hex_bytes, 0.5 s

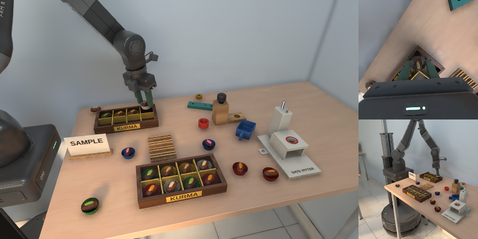R -138 422 710, 8 99 11, 83 0 -55, 41. Base. Camera 1286, -1 58 81, 100 2 0

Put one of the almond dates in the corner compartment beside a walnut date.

7F08048C78027F8800857800800800
